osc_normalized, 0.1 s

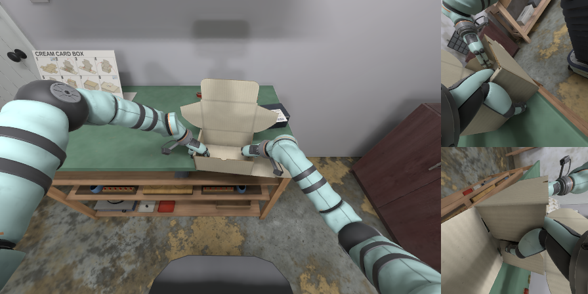R 549 -111 853, 57 -8 -82, 14 99 0, 0, tips 12 30 104, 18 42 104, 4 40 104. L 524 94 842, 7 5 -100, 10 99 6, 17, tips 14 -20 103, 18 -50 104, 3 -50 104. Base. Head 1 44. Camera 124 0 1390, 65 1 -76, 1 -100 0

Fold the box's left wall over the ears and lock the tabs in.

[0.000, 0.000, 0.000, 0.000, 0.000, 0.000, 1.00, -0.006, -0.044, 0.012, 0.000, 0.019, 0.006, 0.000, 0.025, 0.019, 0.008, 0.001, 0.006, 0.021, -0.011, 0.001, 0.58, 0.000, 0.000, 0.000, 0.000, 0.000, 0.000, 0.000, 0.000, 0.000, 0.000, 0.000, 0.000, 0.000, 0.000]
